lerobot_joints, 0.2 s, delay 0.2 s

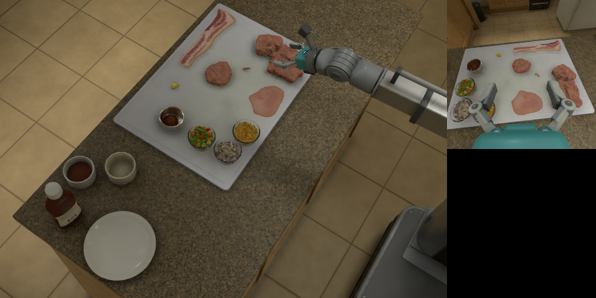R joints 87 91 91 -12 -29 -167, 72 -833 281, -5 -88 -47, -100 6 0, 70. Torso joints 788. Camera 971 -494 1443, -42 -23 -88, -56 83 5
{"j1.pos": 87.1, "j2.pos": 91.3, "j3.pos": 91.3, "j4.pos": -11.8, "j5.pos": -28.9, "j6.pos": -166.6, "grip.pos": 100, "t1.pos": 788.2}

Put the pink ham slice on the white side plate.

{"j1.pos": 87.2, "j2.pos": 91.4, "j3.pos": 91.4, "j4.pos": -11.7, "j5.pos": -28.9, "j6.pos": -166.6, "grip.pos": 100, "t1.pos": 740.0}
